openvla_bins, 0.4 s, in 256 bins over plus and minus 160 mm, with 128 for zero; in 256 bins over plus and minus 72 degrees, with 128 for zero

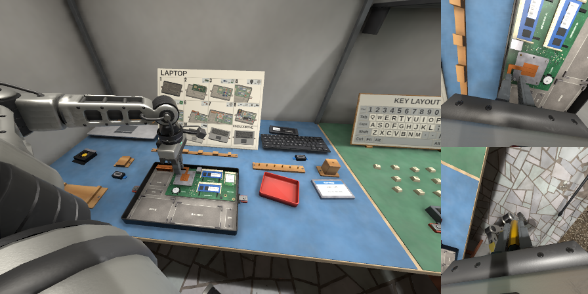R 381 211 102, 0 78 63, 52 54 -67, 16. L -139 70 535, 0 78 63, -10 63 -77, 15. Base. Head 36 39. Camera 424, 0 -78 -63

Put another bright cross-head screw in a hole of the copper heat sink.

128 128 128 128 128 128 0 128 121 122 128 128 128 38 128 128 128 128 128
